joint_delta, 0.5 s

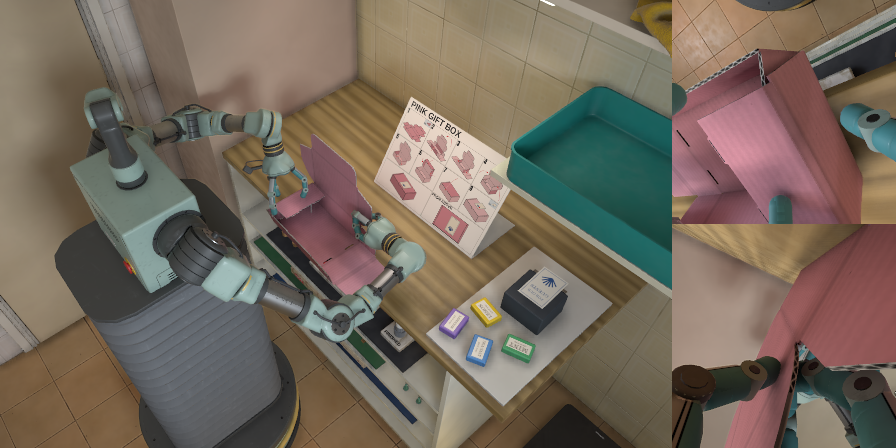R joints 33 30 -22 69 144 -97 -140, 533 -140 901, 5 98 -20, -99 7 9, 0, tips 0 -10 144, 3 3 141, -7 4 143. L joints 56 31 -61 109 113 -111 14, 433 70 887, -9 -33 -94, -1 94 -33, 102, tips 0 50 147, 67 -38 146, -42 -27 145. Torso joints 386. Base. Camera -184 -1024 2191, 38 53 -76, 77 -63 -5

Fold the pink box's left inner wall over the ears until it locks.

R496499496498495497501507t500517490i485490488m519489485 L521473474427553479487501t500509500i499500500m506507502 B500500500
